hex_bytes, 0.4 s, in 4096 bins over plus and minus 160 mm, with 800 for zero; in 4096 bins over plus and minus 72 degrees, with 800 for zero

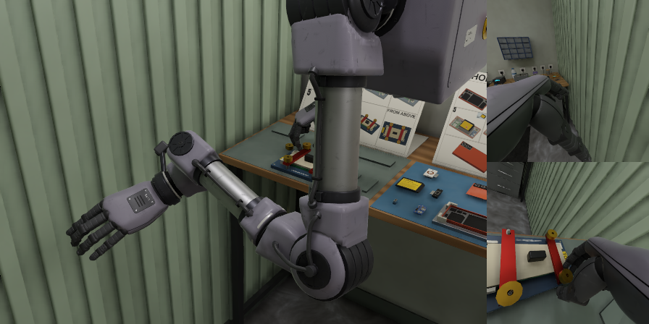R 195 718 1476, 1 100 1, -99 1 -13, 35, tips 15 22 124, 23 72 126, 5 71 125, -11 40 66, -27 38 59. L -267 567 811, -58 78 22, 63 26 73, 96, tips 15 12 123, 26 -105 124, 5 -106 125, -16 -106 122, -40 -102 103. Base. Camera 1630, 0 47 88, 100 1 0

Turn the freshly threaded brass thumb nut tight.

80680B7EE7F47F95B3C6E8008547F78047EF7F78007C5800800800800800800800800800800800800800000800800800800800800800800800800800800800800800800800800
